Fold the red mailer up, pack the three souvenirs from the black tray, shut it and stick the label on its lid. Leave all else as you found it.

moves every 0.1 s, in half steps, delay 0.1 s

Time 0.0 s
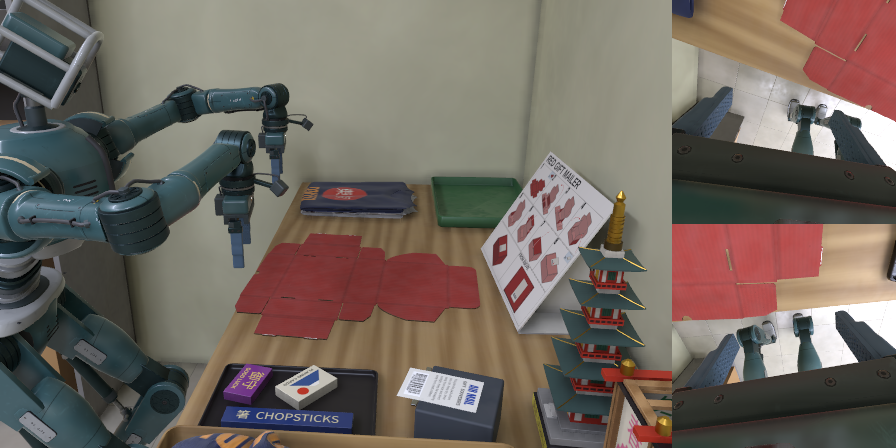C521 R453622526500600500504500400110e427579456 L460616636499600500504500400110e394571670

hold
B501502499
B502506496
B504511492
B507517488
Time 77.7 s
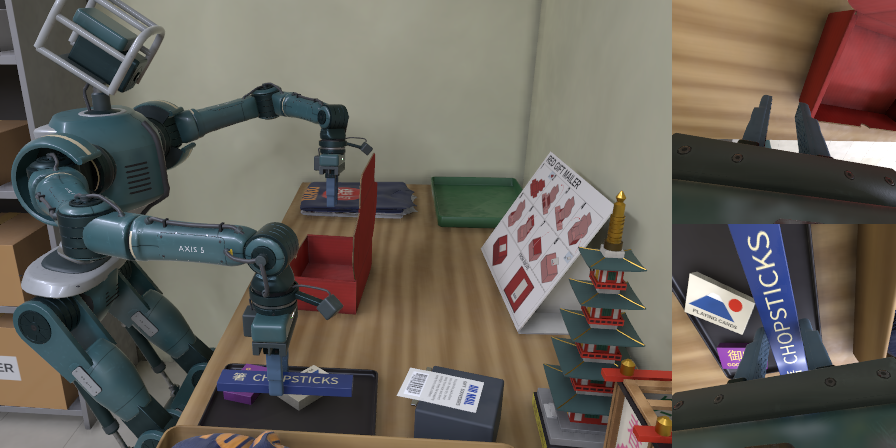C521 R479638439500600500492500400035e407583462 L497625609498599486485485402028e452570676

hold
hold
R499496553500474500500
R498494605500450500500
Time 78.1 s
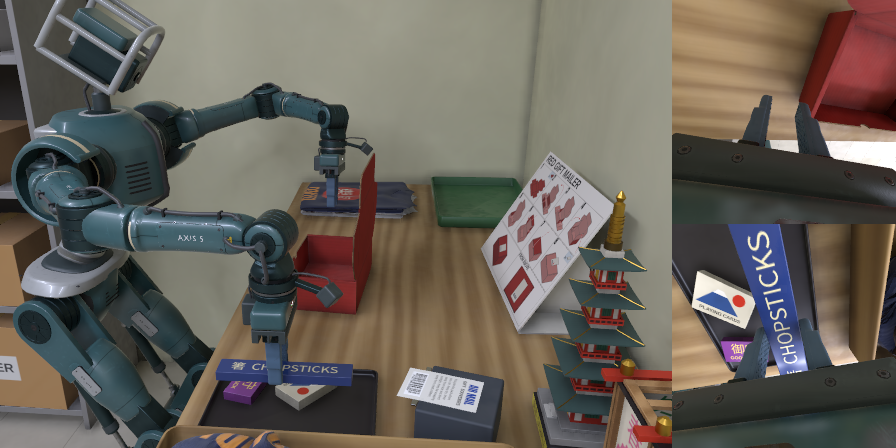C521 R479633439500600500492500400035e407581462 L497625609498599486485485402028e452570676

R496492627500440500500
R494494629500438500500e489496494
R494494627502440500500e504488503
R494494629502438500500
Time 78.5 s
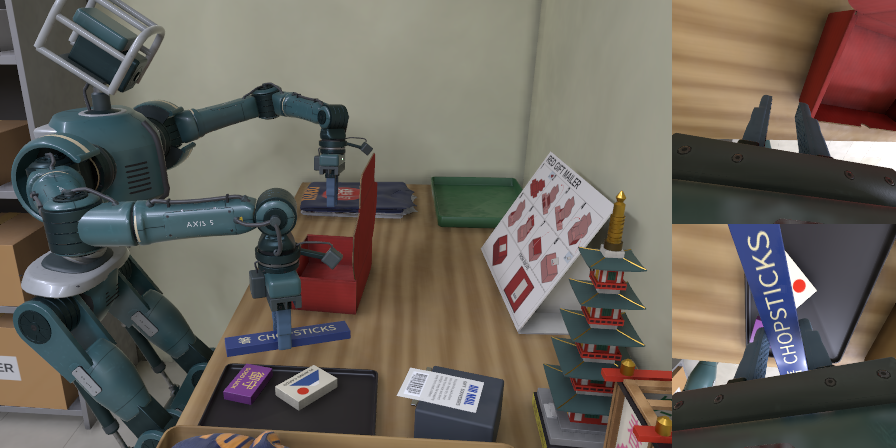C521 R478632463500600499533499405035e403581459 L497625609498599486485485402028e452570676

R496494629500438500500
R496492625500440500500
R496494625502444500500
R499496624502448500500e543490532
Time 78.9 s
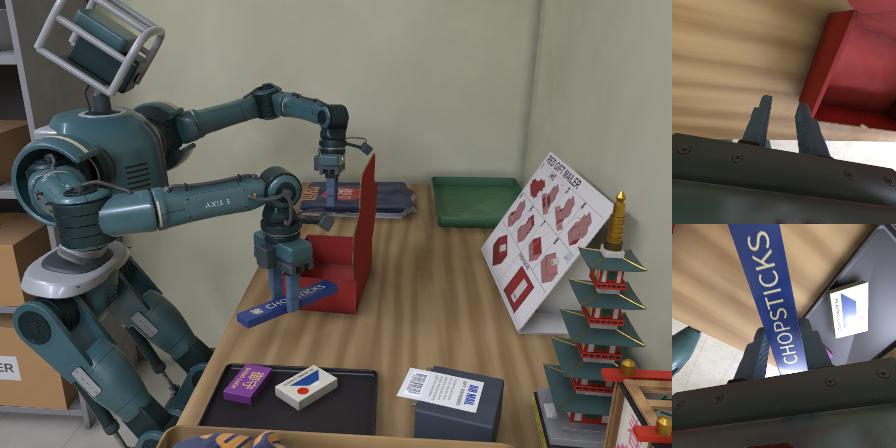C521 R477630491500600499571499429035e407580462 L497625609498599486485485402028e452570676

R505496619502456500500
R512496618500464500500
R517500613500474500500
R521502613500480500500
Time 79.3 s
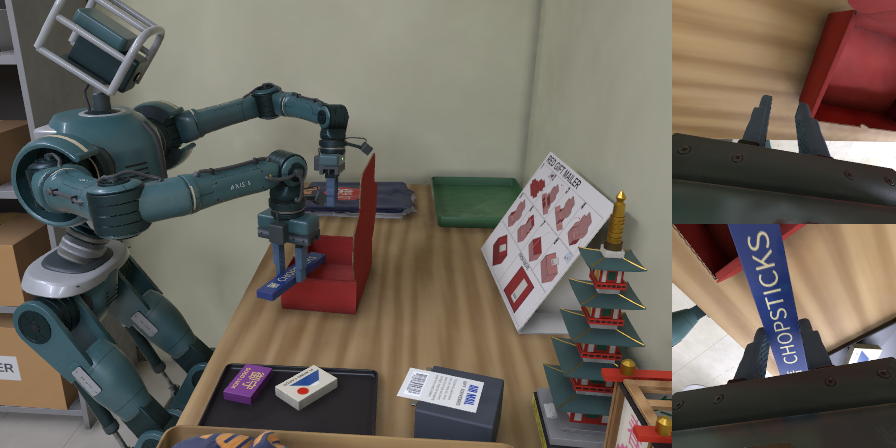C521 R478630516500600500590500457035e418578470 L497625609498599486485486402028e452570676

R523502612502482500500
R522502607502482500500e552498574
R522502607500482500500e547494579
R522506605500482500500e544498585
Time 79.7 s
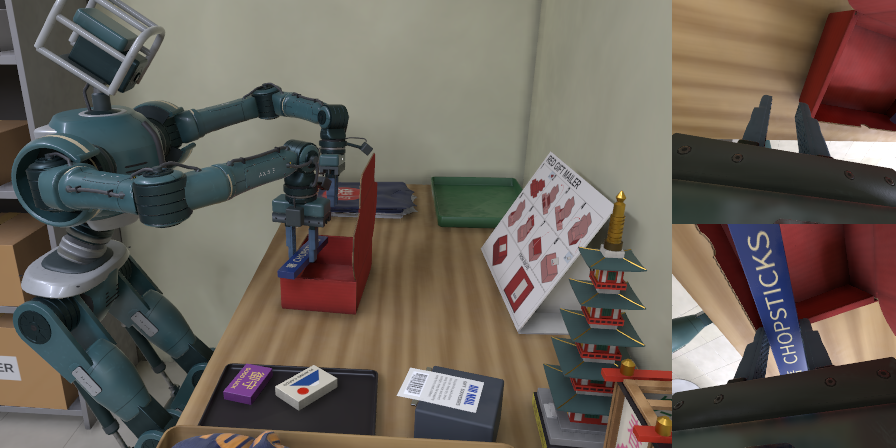C521 R483630540500600500596500471035e431579486 L497625609498599486485486402028e452570676

R518522584500486500500e531508568
R510542559500492498500
R507566530500496498500
R503578509
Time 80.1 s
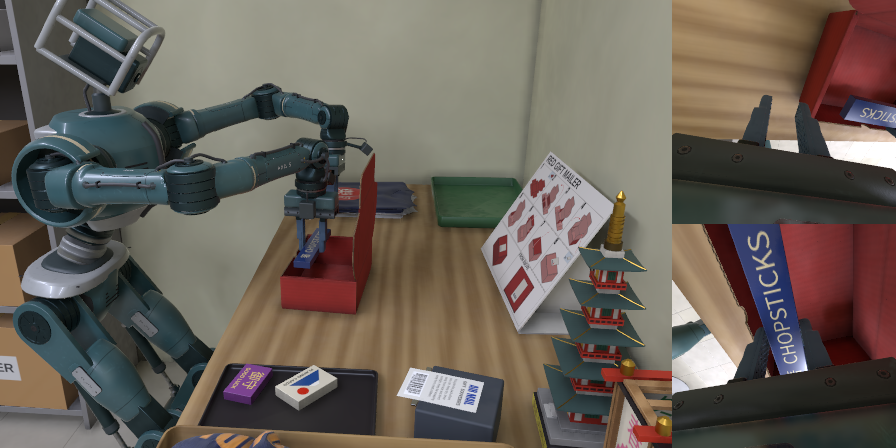C521 R486635559500600499598500481035e438580501 L497625609498599486485486402028e452570676

R498574502
R494562501
R494550501
R494542501
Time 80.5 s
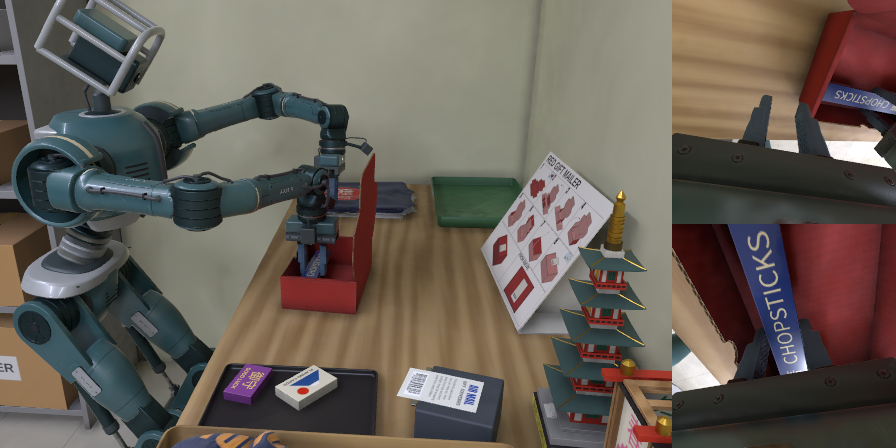C521 R486650560500600500598500481035e439588502 L497625609498599486485485402028e452570676

R496522501
R498506500
hold
hold
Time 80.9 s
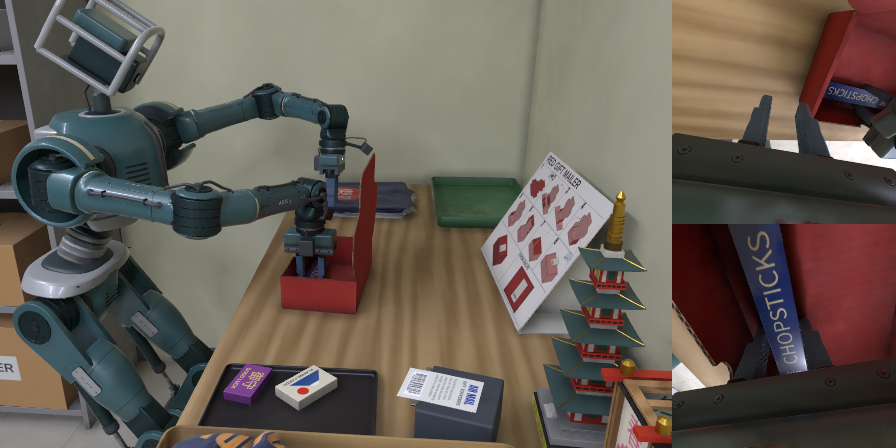C521 R485656560500600500598500481035e438591502 L497625609498599486485485402028e452570676

R500500500500500500496
R500500500500500500509
R500500500500500500511
hold
hold
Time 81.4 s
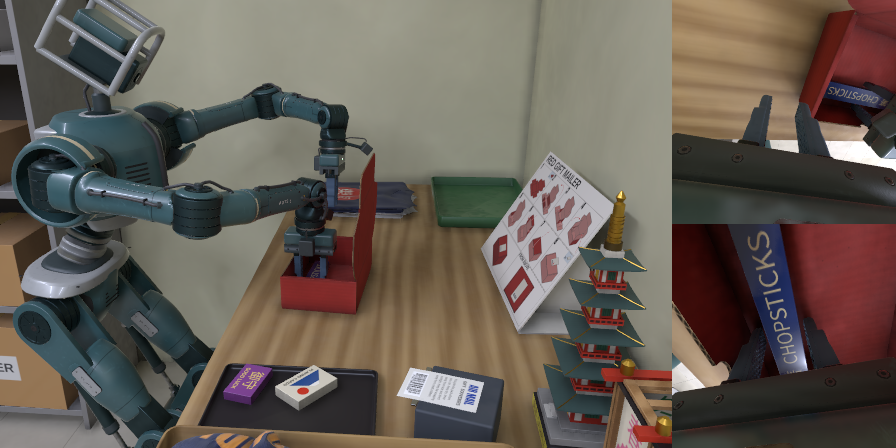C521 R485656560500600500598500481046e438591502 L497625609498599486485485402028e452570676

hold
R500492500e500492500
R500456500e501468496
R500418500
R498400498
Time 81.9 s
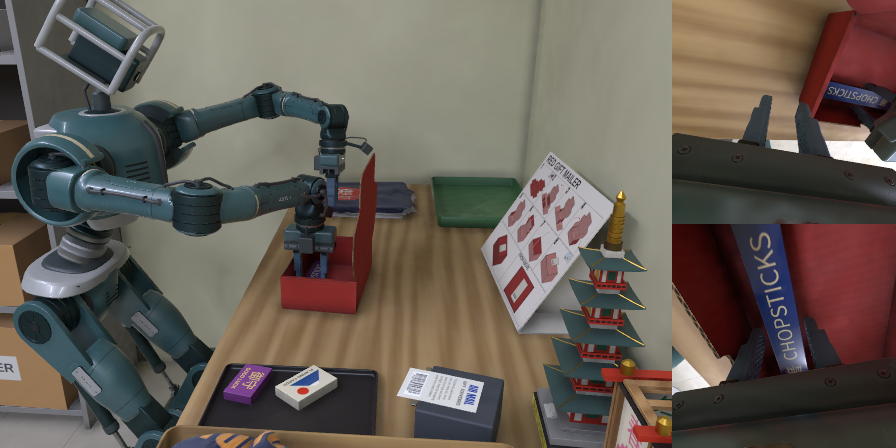C521 R485652560500600500598500481046e439588502 L497625609498599486485485402028e452570676

R497400491502500500506
R494422464504504499500
R489448435508508499512
R484472406511510498500e455492409
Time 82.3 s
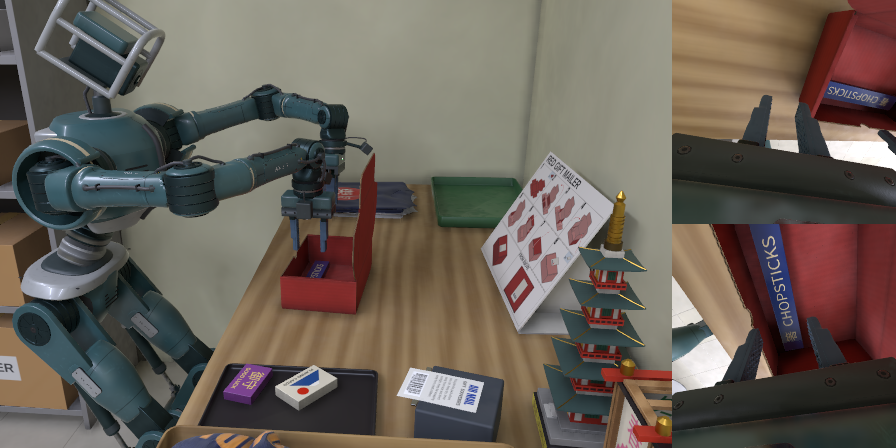C521 R484632557501600501598499480052e437579498 L497625609498599485485485402028e452571676

R481488389513512496509e441500398
R481494379513514496500e429508398
R480496381513514498508e423512409
R482494381513514496500e422510421
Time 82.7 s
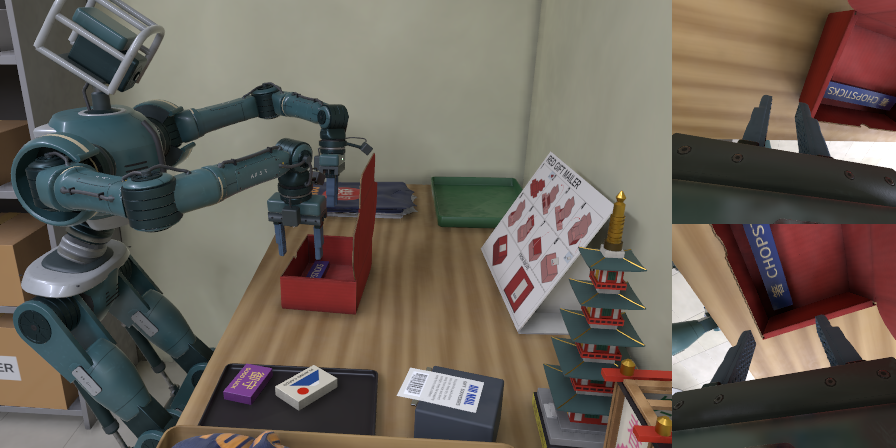C521 R481628534504599510596499471069e424579477 L497625609498599486485486402028e452570676

R487496380511516496504e424512434
R495504379509518497500e436512450
R507510381506520499500e447510464
R518516377502524498500e460508475
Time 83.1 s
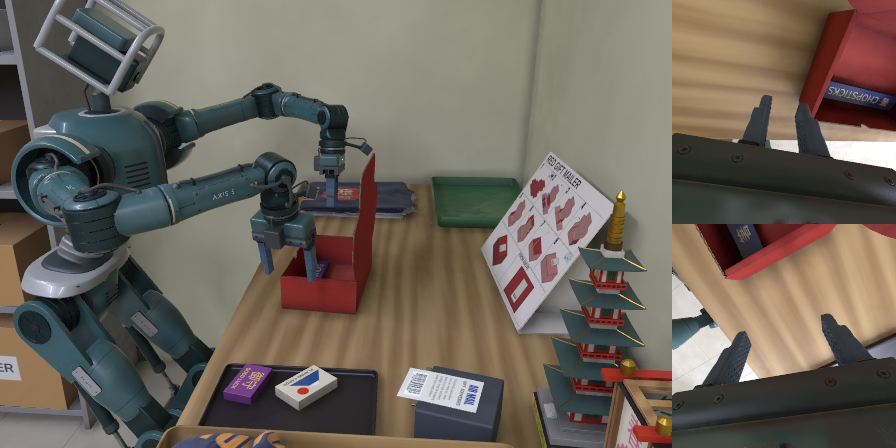C521 R478628509508598518592500460081e408582462 L497625609498599486485485402028e452570676

R522524378500528500500e474510485
R527524381500528500500e491504494
R529524379500528500500
R529522379498528500500
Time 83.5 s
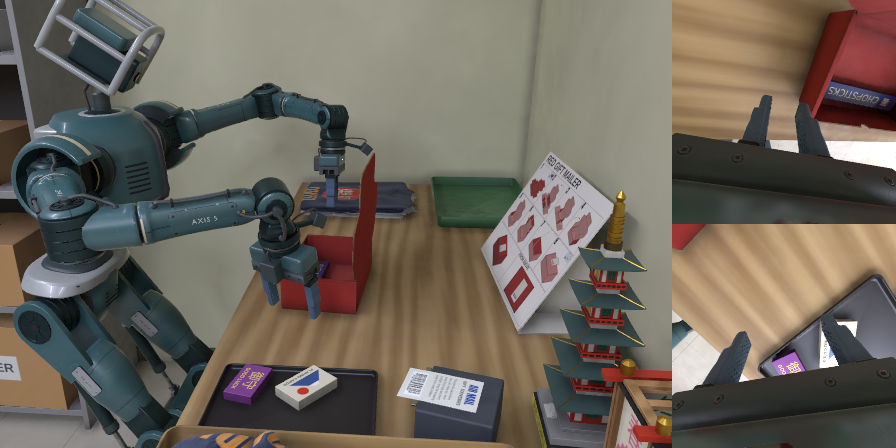C521 R482632483512598518582500443081e402584458 L497625609498599486485485402028e452570676

R526524387498526500500
R516516432498516500500
R506506477
hold
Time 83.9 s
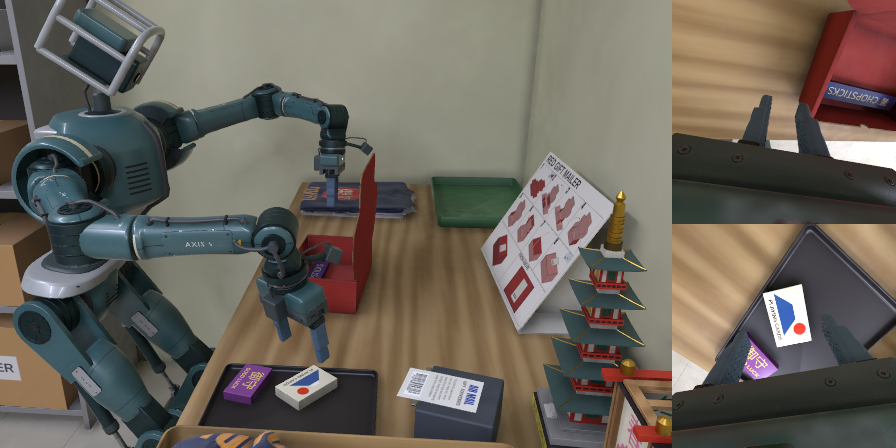C521 R487636461514598515571501430081e404585460 L497625609498599486485486402028e452570676

hold
hold
hold
R502536500
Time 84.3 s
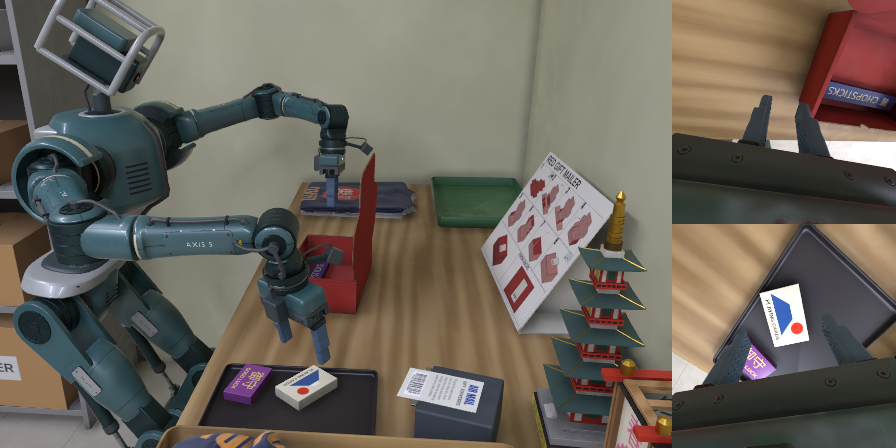C521 R488636461515598515571500430081e405585460 L497625609498599486485485402028e452570676

R502570500
R502576500
R502556500
R500544500
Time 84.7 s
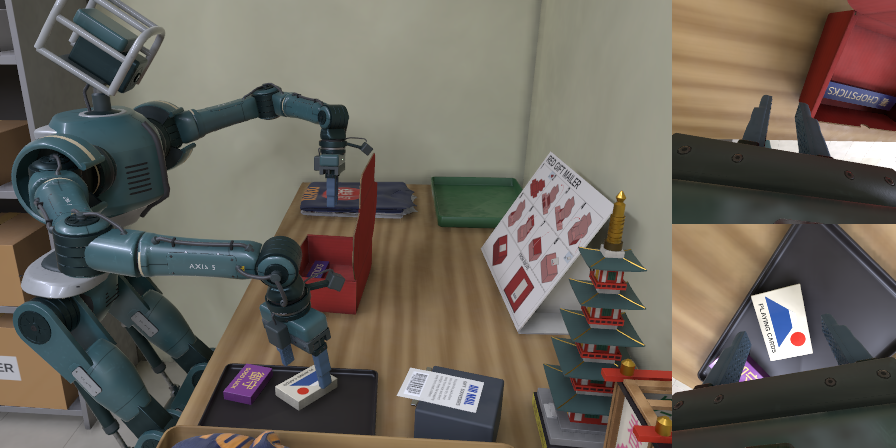C521 R488649461515598515571500430081e405590460 L497625609498599486485485402028e452570676

R500536500e502508502
R500522500
hold
hold
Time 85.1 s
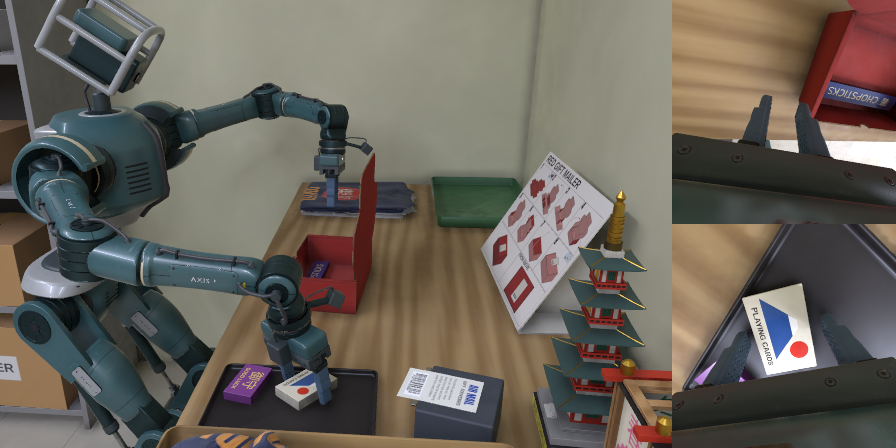C521 R488655461515598515571500430081e406592461 L497625609498599486485485402028e452570676

R500500500500500500497
hold
R500500500500500500497
hold
R500500500500500500497
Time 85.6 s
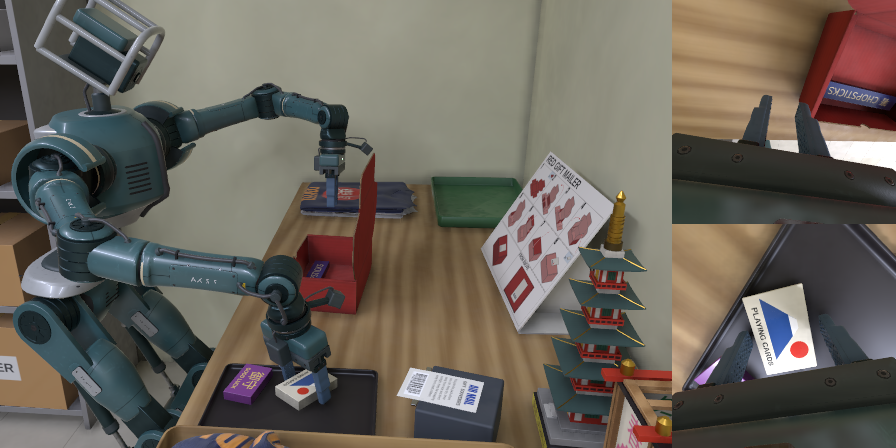C521 R488655461515598515571500430076e405592461 L497625609498599486485485402028e452570676

hold
R500500500500500500497
hold
R500500500500500500497
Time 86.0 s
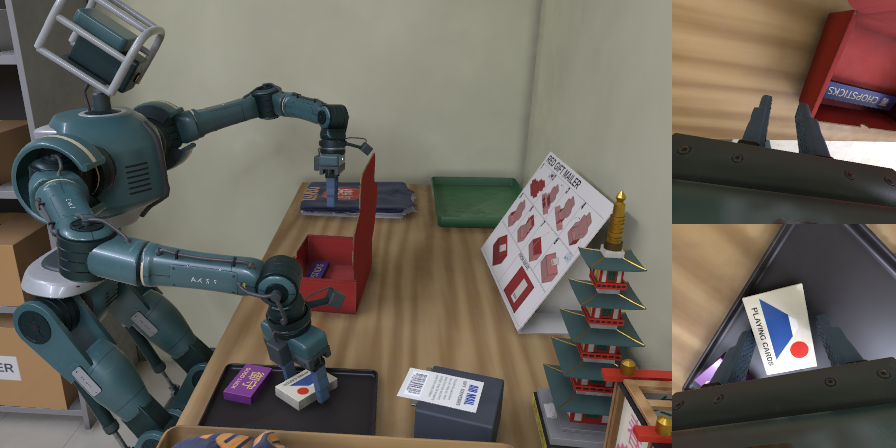C521 R488655461515598515571500430070e405592461 L497625609498599486485485402028e452570676

hold
R500500500500500500497
hold
R500500500500500500497
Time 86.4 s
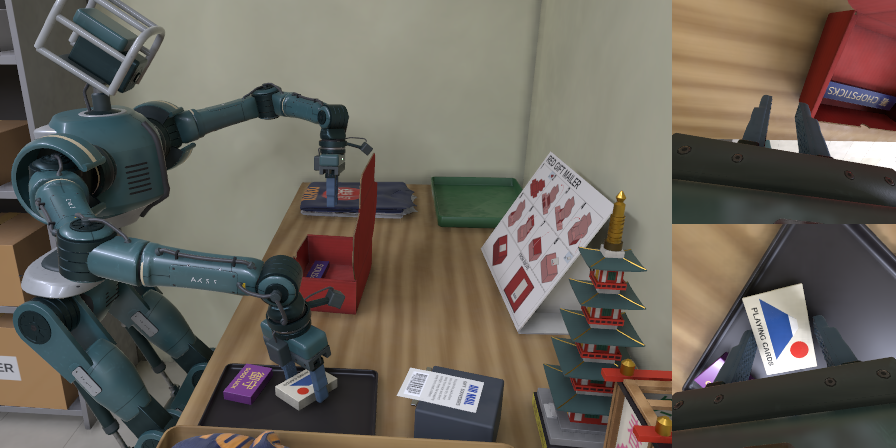C521 R488655461515598515571500430064e405592461 L497625609498599486485485402028e452570676

hold
R500500500500500500497
hold
R500500500500500500497
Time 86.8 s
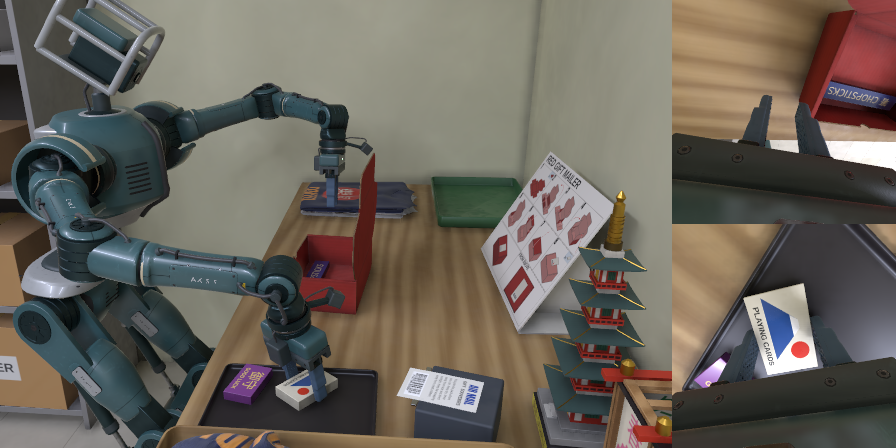C521 R488655461515598515571500430058e405592461 L497625609498599486485485402028e452570676

hold
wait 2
R500456500
R500412500
R502390502
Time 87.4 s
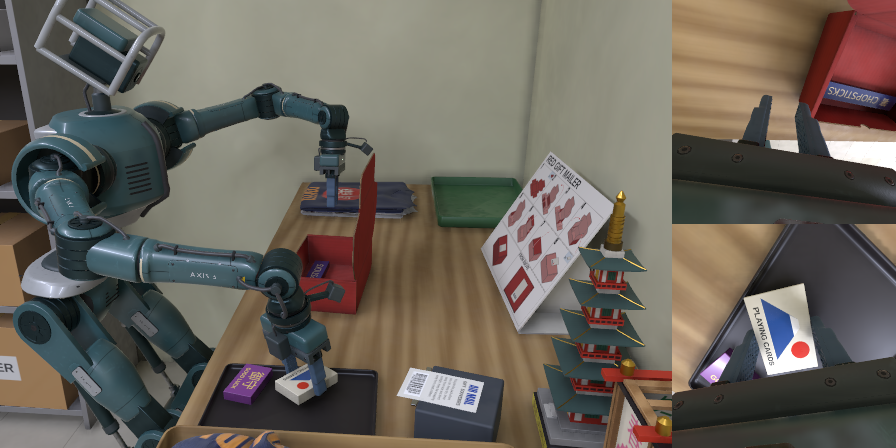C521 R488649460515598515571500430058e405591461 L497625609498599486485486402028e452570676

R500400502
R500440500
hold
R500500500
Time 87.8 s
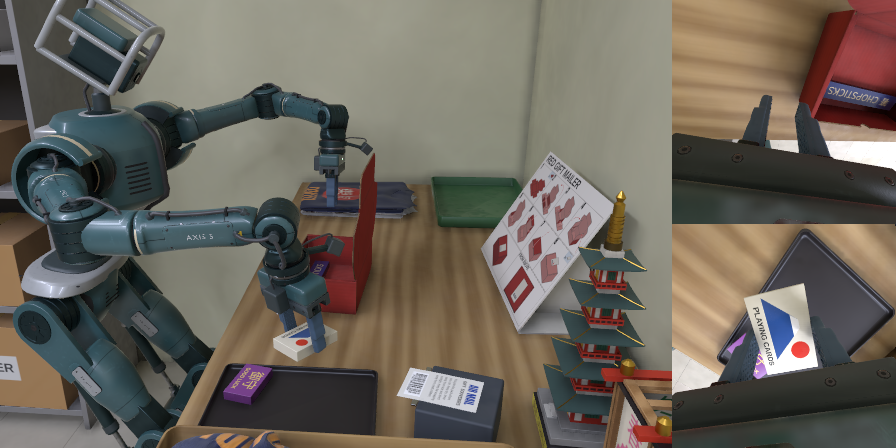C521 R488632461515598515571500430058e405585460 L497625609498599486485485402028e452570676

hold
R497500508500504500500
R489496549500524500500e482494489
R479494596500544500500e469490482
R473490621502554500500e474490487
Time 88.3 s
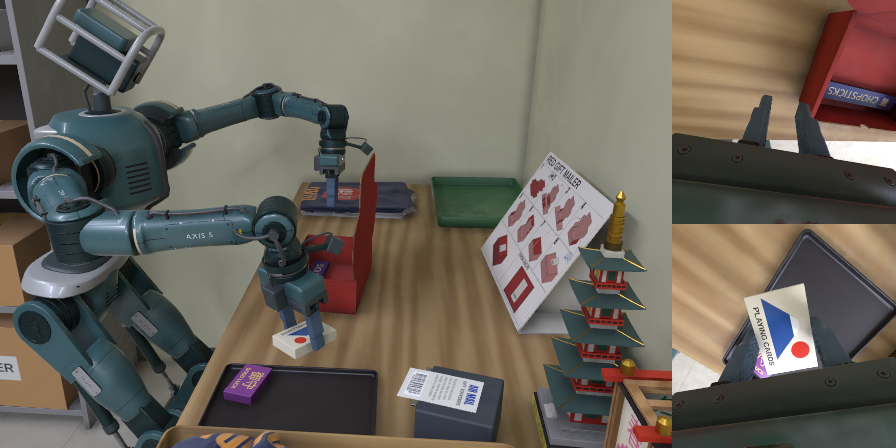C521 R487632465516598513566500425058e403584459 L497625609498599486485485402028e452570676

R471492621502556500500e492490497
R471492619502556500500
R473490619502554500500
R483490619502550500500
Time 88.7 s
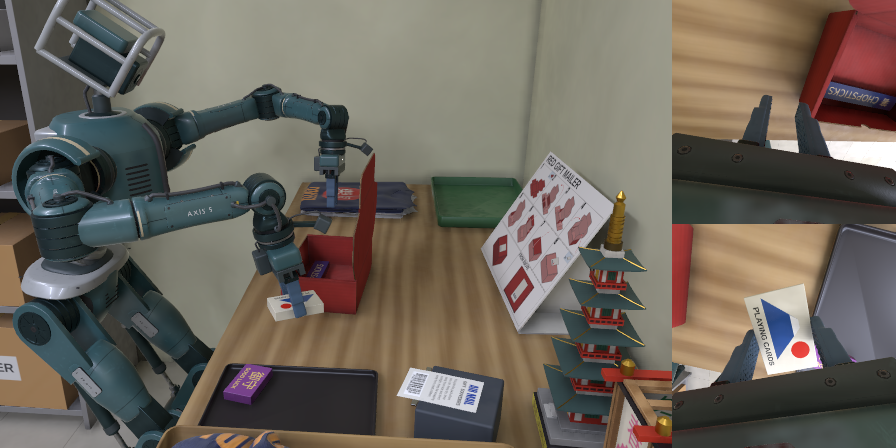C521 R481631490520598506531499405058e401582458 L497625609498599486485485402028e452571676

R500494614502542502500
R519498611502532502500
R535500604500524500500e575488560
R545500599500518500500e575486570
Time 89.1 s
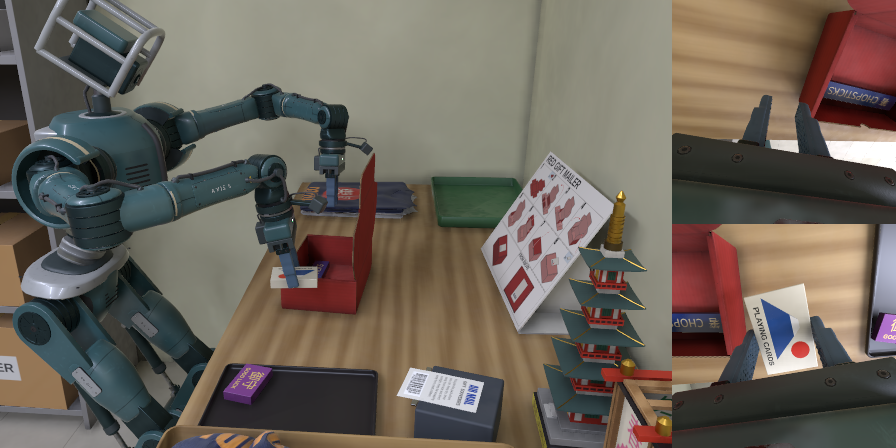C521 R481629515521598500500500400058e413580465 L497625609498599486485486402028e452571676

R551500600500516500500
R552504598502514500500
R550506594502512498500
R542522574500510498500
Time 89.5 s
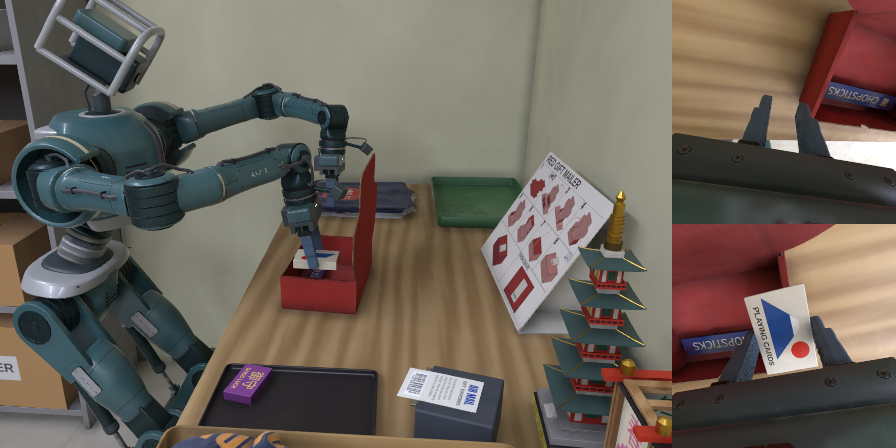C521 R491630537520598497487500401058e429579483 L497625609498599486485486402028e452570676

R533540555500508500500
R521564528
R513576508e508530514
R507574497500500498500
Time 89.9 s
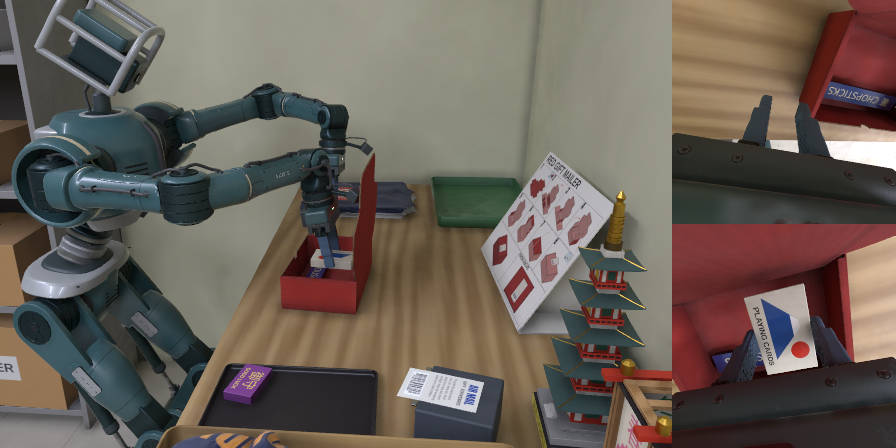C521 R498638549520598496482500402058e436583495 L497625609498599486485485402028e452570676

R502564498
R500554498
R500542498
R500522498
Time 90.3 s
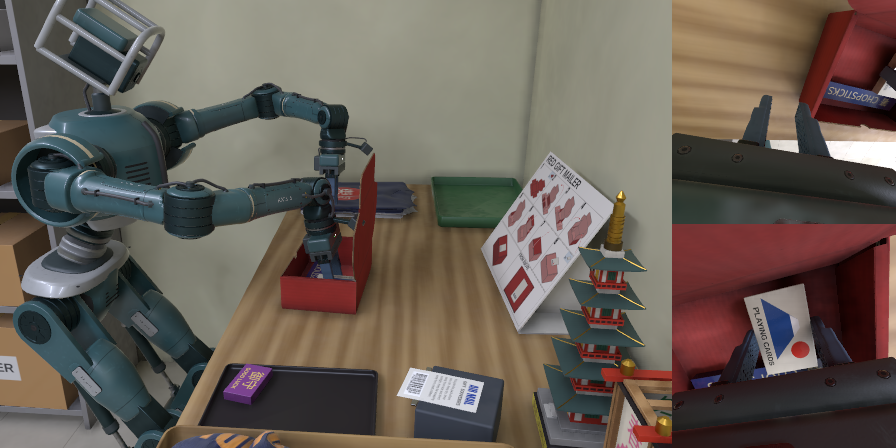C521 R499652549520598496482500402058e436590496 L497625609498599486485485402028e452570676

R500508500
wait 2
R500500500500500500496
R500500500500500500509
R500500500500500500511
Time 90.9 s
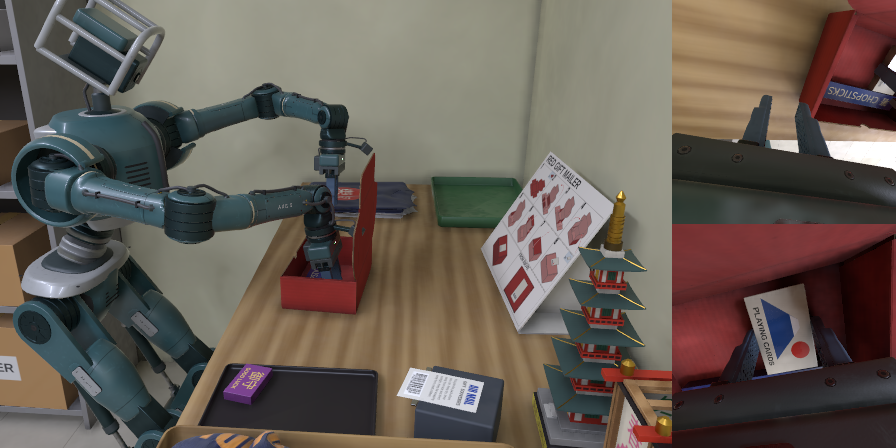C521 R499655549520598496482500402058e436591497 L497625609498599486485485402028e452570676

hold
hold
hold
R500476500
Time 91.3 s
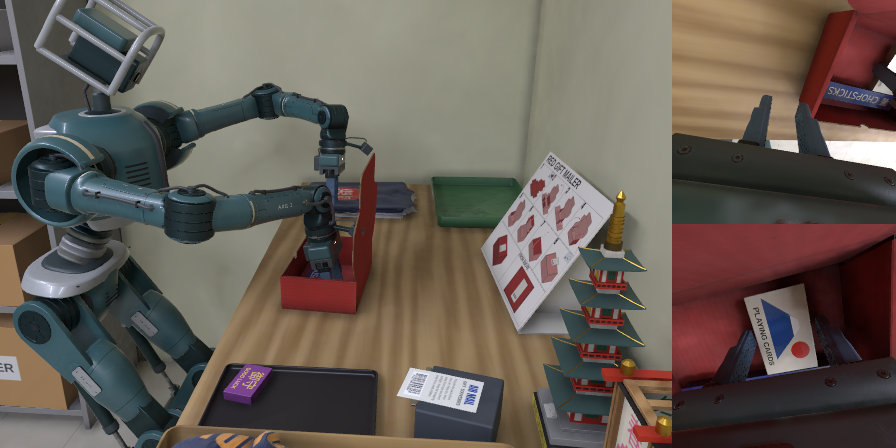C521 R499655549520598496482500402069e436591497 L497625609498599486485485402028e452570676

R500432500
R500400500
R497394495500498500500e495444491
R486412477500492500500e486452473
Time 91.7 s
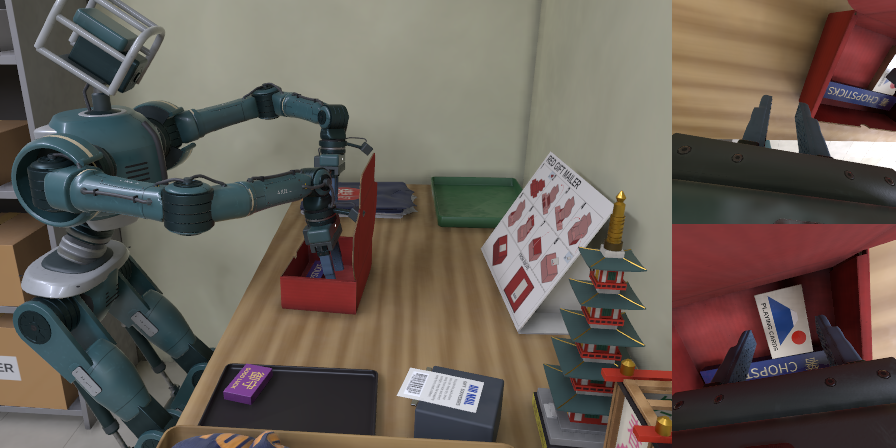C521 R499643549521598496482500402069e436586496 L497625609498599486485485402028e452570676

R471438448500482500500e468468441
R455464419500472500500e448486414
R444482401500464500500e432498401
R438490392500460502500e420502401
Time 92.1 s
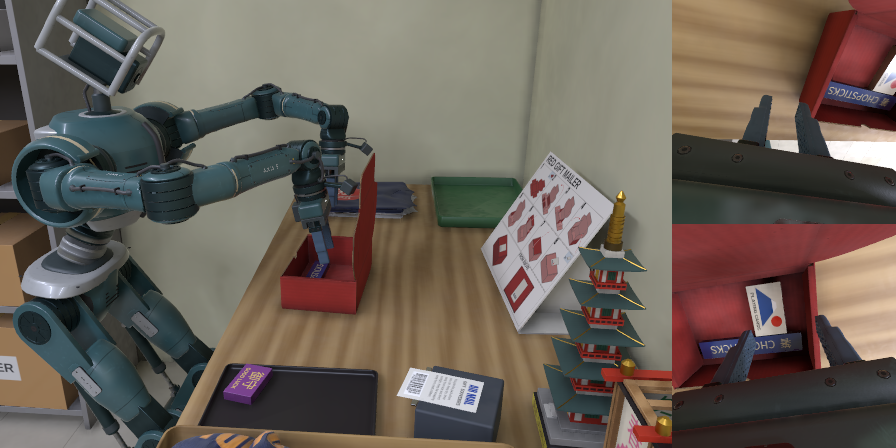C521 R493629538521598499494500400069e430578484 L497625609498599486485485402028e452570676

R436496389500458502500
R439500386500454502500
R446506383500450500500
R454512382500442500500
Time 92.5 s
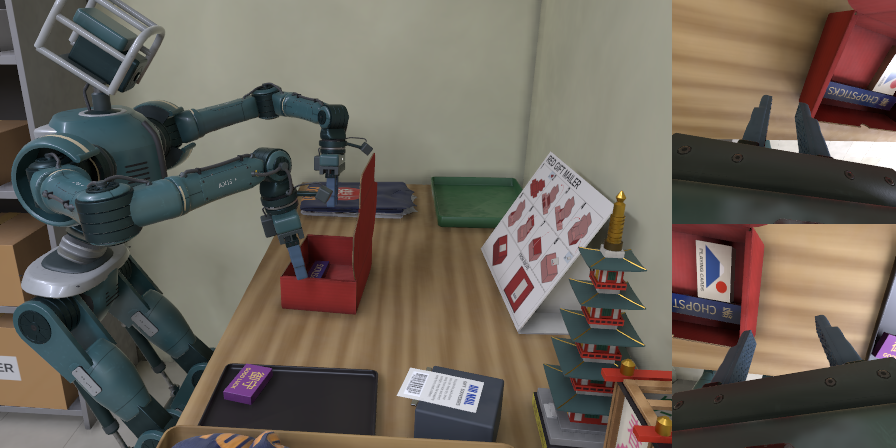C521 R480627515520598505525500403069e411580464 L497625609498599486485485402028e452570676

R460518381498436500500
R464524380498430500500e426510469
R465526378498428502500e441508477
R467526378498428500500e456508486
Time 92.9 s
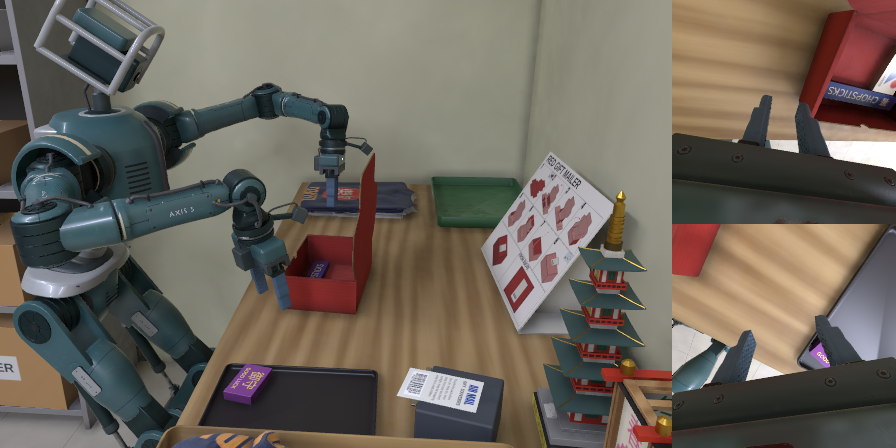C521 R471631489516598514566500425069e392584454 L497625609498599486485485402028e452570676

R467528378498426500500e469508491
R472522404498442500500
R488510455500472500500
R497502491
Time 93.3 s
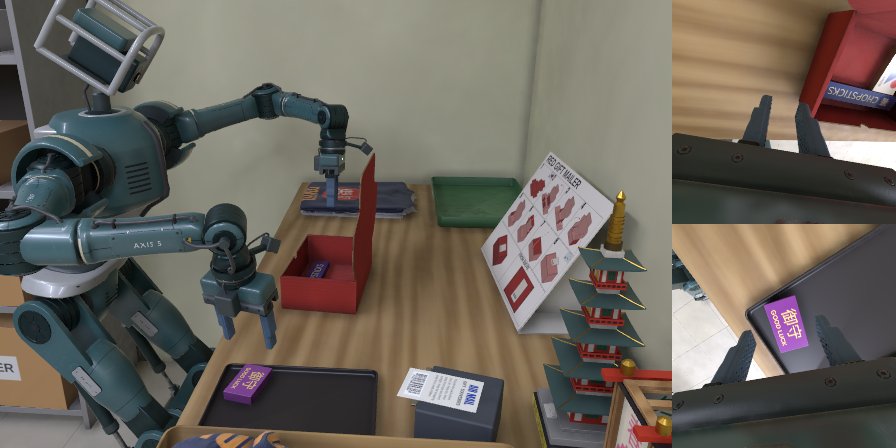C521 R464636465507598520594500465069e385585452 L497625609498599486485485402028e452570676

R502500502498498500500
hold
hold
R500536500
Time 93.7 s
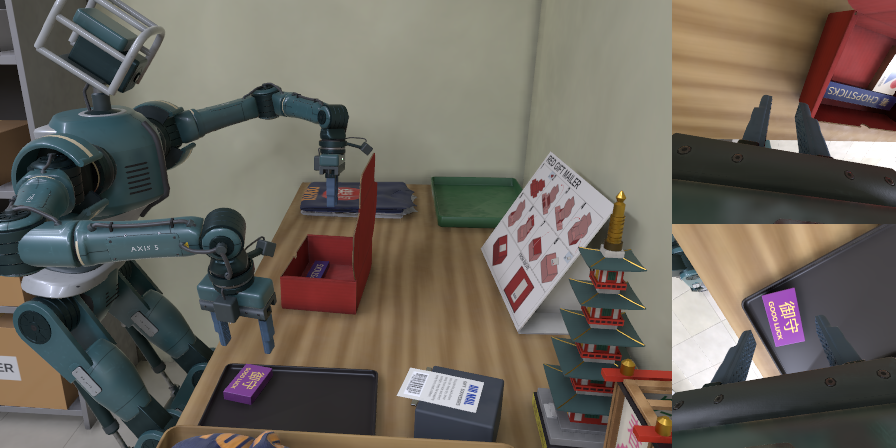C521 R464636464507598520595500469069e385585452 L497625609498599486485485402028e452570676

R500570500500498500500
R498576500
R500558500500498500500
R500544500
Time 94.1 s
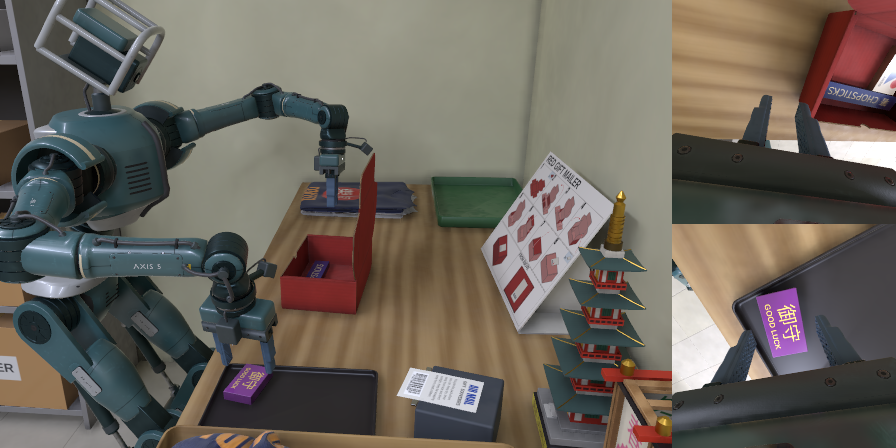C521 R464648464506598520595500470069e385588452 L497625609498599486485486402028e452570676

R500536500
R500520500
hold
hold
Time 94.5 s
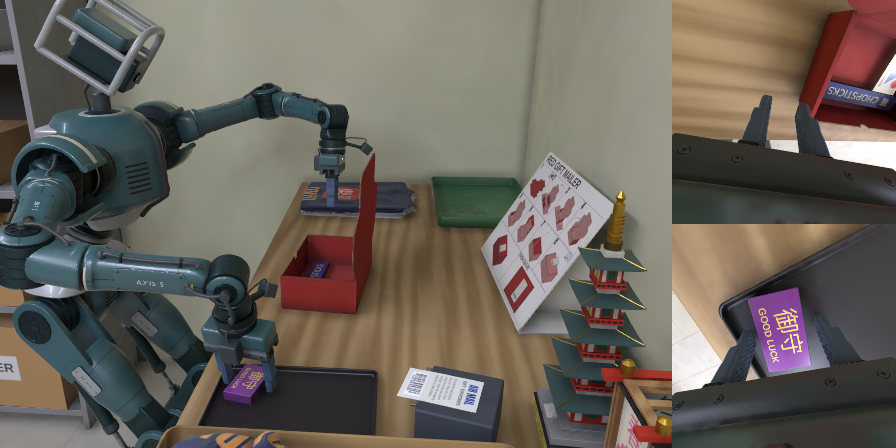C521 R464655464506598520595500470069e386591452 L497625609498599486485485402028e452570676

R500500500500500500497
hold
R500500500500500500497
hold
